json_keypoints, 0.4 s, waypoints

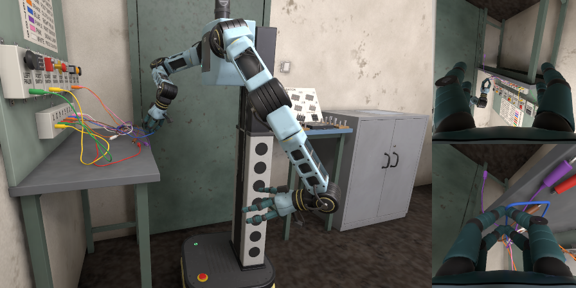R 356 -164 881, 40 -35 -85, 67 74 1, 0, tips 19 -3 132, 19 7 132, -19 6 132, -19 -4 132. L 3 365 724, 64 -67 -39, 68 72 -12, 112, tips 19 66 131, 19 -66 131, -19 -66 131, -19 66 131. Base. Camera 290 1053 1101, -20 -95 -24, -98 20 2
{"right": {"points": [308.1, -121.6, 982.2, 349.3, -171.4, 880.6, 362.7, -156.5, 880.7], "thumb": [18.8, -2.9, 131.7], "index": [18.6, 7.5, 131.6], "middle": [-18.6, 5.6, 131.7], "ring": [-18.6, -3.6, 132.2]}, "left": {"points": [-73.4, 445.4, 770.5, 47.8, 413.1, 715.6, -41.6, 317.9, 732.0], "thumb": [18.6, 66.0, 131.1], "index": [18.6, -66.1, 131.0], "middle": [-18.6, -66.1, 131.0], "ring": [-18.6, 66.1, 131.1]}, "base": [0.0, 0.0, 0.000]}

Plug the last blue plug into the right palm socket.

{"right": {"points": [306.5, -117.5, 985.9, 347.2, -167.7, 884.3, 360.7, -153.0, 884.4], "thumb": [18.3, 25.4, 112.2], "index": [18.6, -31.6, 100.9], "middle": [-18.6, -32.3, 100.5], "ring": [-18.6, 36.0, 99.2]}, "left": {"points": [-73.4, 445.3, 770.5, 47.8, 413.1, 715.7, -41.6, 317.9, 731.9], "thumb": [18.6, 66.1, 131.0], "ring": [-18.6, 66.1, 131.0]}}
